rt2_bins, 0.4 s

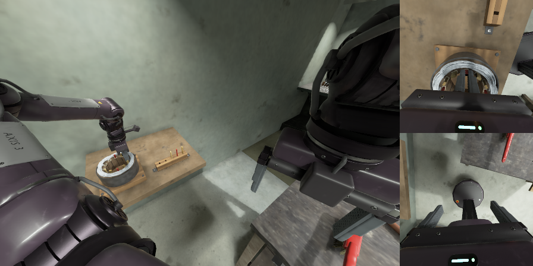R 308 5 377, 0 0 -100, 0 -100 0, 110. L 283 647 106, 0 0 -100, -32 -95 0, 6. Base. Camera 124 59 599, 65 50 -57, 61 -79 0

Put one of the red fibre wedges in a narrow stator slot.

0 128 128 128 128 128 128 0 128 128 128 128 128 128 206 128 128 128
